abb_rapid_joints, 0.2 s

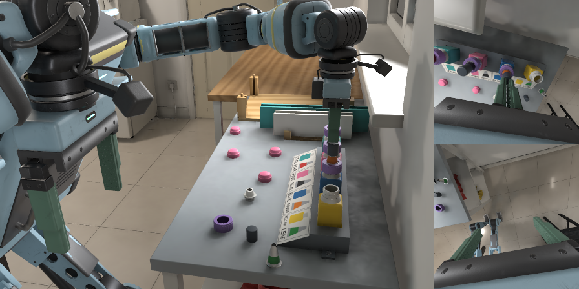R joints 134 72 -72 132 115 -110 65, 340 -314 271, 0 0 -100, 0 -100 0, 110. L joints 124 23 -87 71 93 -96 47, 613 146 174, 0 -1 -100, -2 -100 1, 4. Torso joints 371. Base. Camera 581 -666 515, -23 88 -41, 97 23 -5
T_ROB_R: MoveAbsJ [133.7,72.0,-71.9,131.5,115.3,-109.9,64.8], vmax, fine, tool0;
T_ROB_R: g_MoveTo 110.0;
T_ROB_L: MoveAbsJ [124.3,23.2,-86.9,71.2,92.8,-95.7,47.3], vmax, fine, tool0;
T_ROB_L: g_MoveTo 4.2;
Set_torso [370.9];
Set_base [0.0,0.0,0.0];

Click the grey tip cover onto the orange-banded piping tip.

T_ROB_L: MoveAbsJ [123.8,23.2,-86.9,71.3,92.5,-95.3,47.3], vmax, fine, tool0;
T_ROB_L: g_MoveTo 7.1;
